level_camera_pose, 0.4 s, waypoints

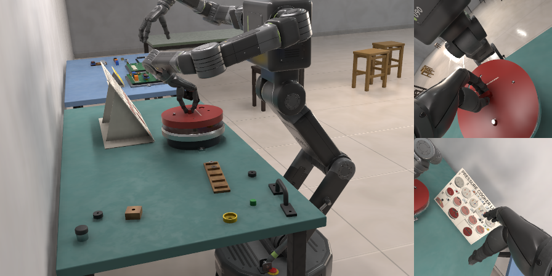R -231 252 1997, 0 100 0, -82 0 -58, 96, tips 15 -12 123, 21 106 124, 4 106 125, -13 107 122, -28 104 102. L -91 482 1666, 5 100 0, -95 5 -30, 7, tips 15 -35 124, 24 -56 126, 6 -57 125, -10 -43 56, -22 -42 51. Base. Camera 609, -2 34 94, 100 5 0
R442563749500600500418500442096t500500500i500500500m500500500r500500500l500500500 L477620667505600500405505470007t500500500i500500500m500500500r500500500l500500500 B500500500

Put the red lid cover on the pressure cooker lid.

L477622667505600500405505470000t504480493i497514494m499508496l501501501
